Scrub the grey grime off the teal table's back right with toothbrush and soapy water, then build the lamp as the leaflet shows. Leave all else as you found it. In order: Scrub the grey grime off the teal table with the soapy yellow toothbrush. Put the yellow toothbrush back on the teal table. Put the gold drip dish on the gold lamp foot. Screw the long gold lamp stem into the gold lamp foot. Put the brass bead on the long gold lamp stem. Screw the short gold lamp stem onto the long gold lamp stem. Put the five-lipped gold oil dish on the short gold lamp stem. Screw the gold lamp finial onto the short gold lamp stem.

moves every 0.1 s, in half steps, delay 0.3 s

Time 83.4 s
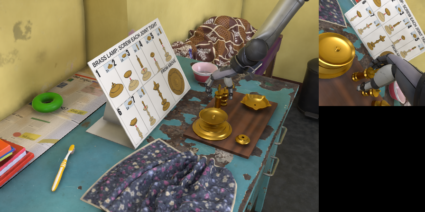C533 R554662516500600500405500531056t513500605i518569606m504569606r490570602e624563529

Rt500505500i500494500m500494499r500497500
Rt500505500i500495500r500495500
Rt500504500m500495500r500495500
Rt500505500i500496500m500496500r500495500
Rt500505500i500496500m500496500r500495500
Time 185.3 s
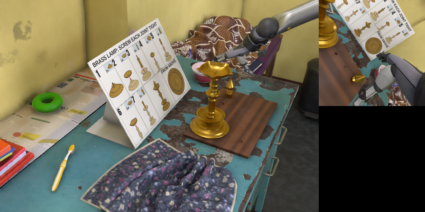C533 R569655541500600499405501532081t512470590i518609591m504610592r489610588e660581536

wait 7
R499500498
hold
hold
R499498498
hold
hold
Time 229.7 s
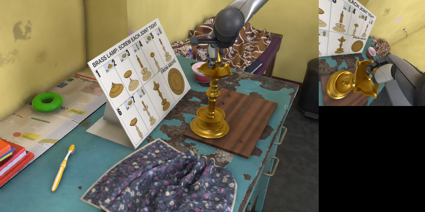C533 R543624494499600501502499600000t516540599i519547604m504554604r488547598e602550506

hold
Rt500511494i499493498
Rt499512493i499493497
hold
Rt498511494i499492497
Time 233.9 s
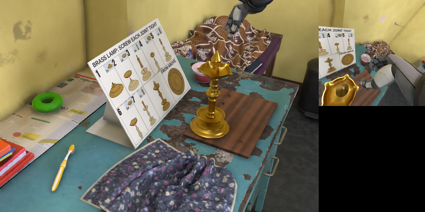C533 R556600507462592503510501599044t512511604i517568605m503568605r489568602e629553528

R540494543503506538500e573640480
R530494533504504525500e557578482
Re533534490
hold
hold
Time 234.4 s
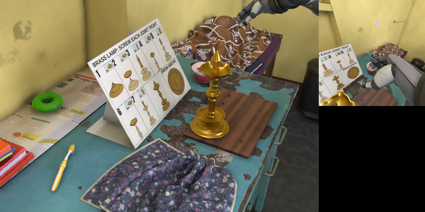C533 R565597517429571503508504600044t512511604i517568605m503568605r489568602e648597534

hold
R500500497
hold
hold
hold
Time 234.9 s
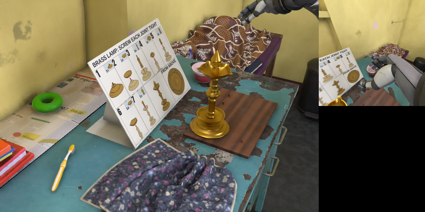C533 R567597519426567505509503600044t512511604i517568605m503568605r489568602e652601533

hold
hold
hold
hold
hold
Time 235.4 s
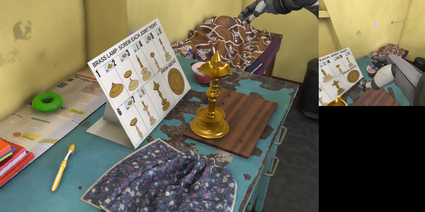C533 R567597519426567505509503600044t512511604i517568605m503568605r489568602e652601533

hold
hold
hold
hold
hold
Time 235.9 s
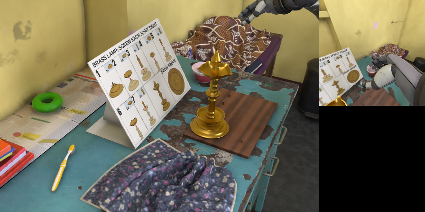C533 R567597519426567505509503600044t512511604i517568605m503568605r489568602e652601533

done
